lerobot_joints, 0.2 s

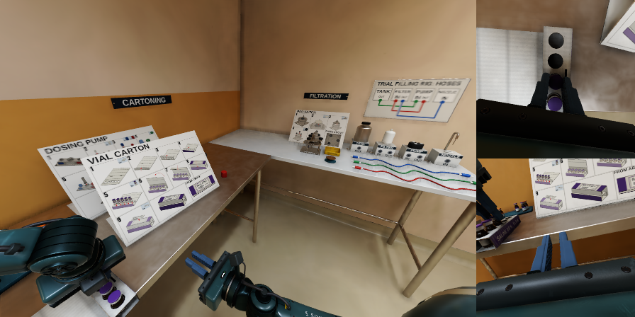R joints 10 32 -53 115 -50 -15 -103, 435 5 13, 74 67 1, 67 -74 0, 14. L joints 111 45 -120 127 71 -80 -62, 422 212 54, 34 23 -91, 56 -83 1, 21. Torso joints 357. Base. Camera 117 -28 459, 87 -28 -41, -31 -95 0
{"right_j1.pos": 9.9, "right_j2.pos": 32.2, "right_j3.pos": -52.7, "right_j4.pos": 115.1, "right_j5.pos": -50.3, "right_j6.pos": -15.3, "right_j7.pos": -103.4, "right_grip.pos": 13, "left_j1.pos": 111.3, "left_j2.pos": 44.9, "left_j3.pos": -119.9, "left_j4.pos": 126.7, "left_j5.pos": 70.8, "left_j6.pos": -79.6, "left_j7.pos": -62.1, "left_grip.pos": 19, "t1.pos": 357.2, "forward.pos": 0.0, "left.pos": 0.0, "turn_left.pos": 0.0}

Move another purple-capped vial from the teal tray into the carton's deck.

{"right_j1.pos": 9.9, "right_j2.pos": 32.2, "right_j3.pos": -52.7, "right_j4.pos": 115.1, "right_j5.pos": -50.3, "right_j6.pos": -15.3, "right_j7.pos": -103.4, "right_grip.pos": 13, "left_j1.pos": 111.3, "left_j2.pos": 44.9, "left_j3.pos": -119.9, "left_j4.pos": 126.7, "left_j5.pos": 70.8, "left_j6.pos": -79.6, "left_j7.pos": -62.1, "left_grip.pos": 33, "t1.pos": 357.2, "forward.pos": 0.1, "left.pos": -0.1, "turn_left.pos": 0.0}
